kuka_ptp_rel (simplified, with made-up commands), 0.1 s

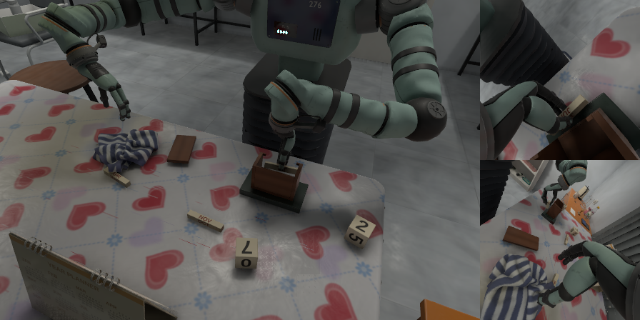R joints 43 73 -21 90 135 -93 -29, 510 -340 145, 0 0 -100, 26 97 0, 68, tips 13 -1 104, 18 80 105, 3 79 105. L joints 64 33 -55 105 121 -130 -49, 425 72 48, 42 5 -91, 90 10 42, 9, tips 13 -27 104, 17 -48 105, 3 -49 105. Torso joints 185. Base. Camera 963 171 530, -70 -27 -66, -39 92 3

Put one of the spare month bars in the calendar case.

R: GRIP(67.9)
L: PTP_REL {A1 0.19, A2 -0.18, A3 0.04, A4 -0.46, A5 -0.21, A6 -0.06, A7 -0.23}
L: GRIP(0.0)
